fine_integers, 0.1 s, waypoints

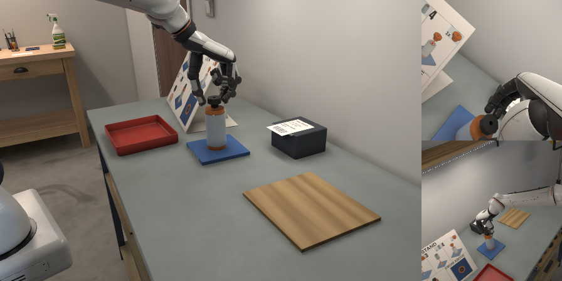R 660 -24 991, -2 -1 -100, 97 -23 -2, 46, tips 21 33 176, 34 100 178, 9 100 178, -14 57 94, -30 56 85. Base. Camera 88 -764 1271, 55 73 -41, 78 -62 -6
65997,-2410,99074,-24617,-19409,269,4585,2145,3299,17628,3409,10043,17786,924,9985,17785,-1390,5688,9354,-3009,5557,8472,0,0,0

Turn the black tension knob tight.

66010,-2527,99158,-21546,-22737,-6,4618,2135,3348,17627,3408,10048,17784,924,9979,17789,-1400,5656,9321,-2975,5581,8405,46,80,-1
